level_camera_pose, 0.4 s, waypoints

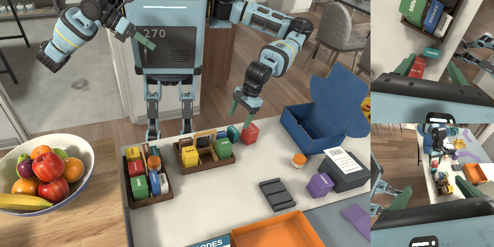R -115 392 821, 81 58 -7, 20 -38 -90, 110. L 226 675 760, -22 97 -13, -48 1 88, 81. Base. Camera 786, 1 68 73, 100 -1 0
R471598455581558493520462410110 L557669440478597487452501588081 B500500500

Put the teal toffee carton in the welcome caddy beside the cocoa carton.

L553684438479597487452501588081
